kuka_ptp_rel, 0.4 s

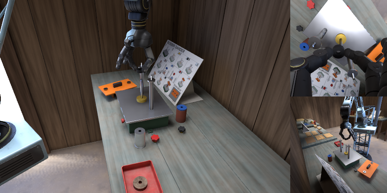R joints 21 23 24 106 -11 53 -94, 673 -18 294, 0 0 -100, -22 98 0, 22, tips 0 -24 175, 30 98 175, 0 21 177, -30 102 174. Torso joints 469. Camera 56 -635 663, 62 59 -52, 68 -73 -1

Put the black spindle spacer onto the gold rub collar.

PTP_REL {A1 -2.38, A2 4.08, A3 -0.70, A4 -2.09, A5 -1.62, A6 -1.80, A7 2.91}
GRIP(7.5)
